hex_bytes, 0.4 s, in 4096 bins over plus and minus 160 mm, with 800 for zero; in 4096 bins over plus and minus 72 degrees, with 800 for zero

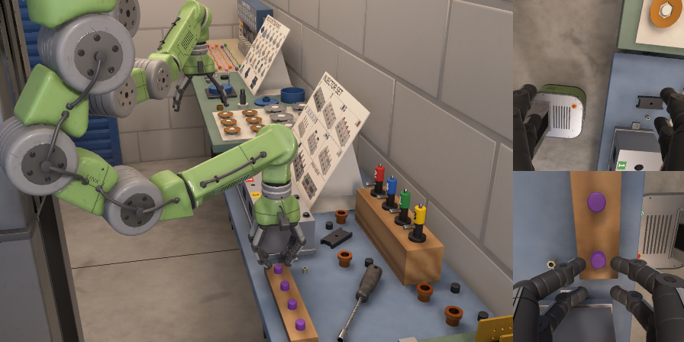R 30 640 991, -1 100 0, -98 -1 -19, 25, tips 18 -21 146, 18 21 147, -18 21 147, -18 -21 147. L -176 483 1592, 0 100 0, 96 0 26, 126, tips 18 74 147, 18 -74 147, -18 -74 147, -18 74 147. Base. Camera 682, -1 41 91, 100 2 0

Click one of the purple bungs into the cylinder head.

80D7FB86F800800800FF58008627E980076E7CE8007747CF80088C7CF800800800800800800000800800800800800800800800800800800800800800800
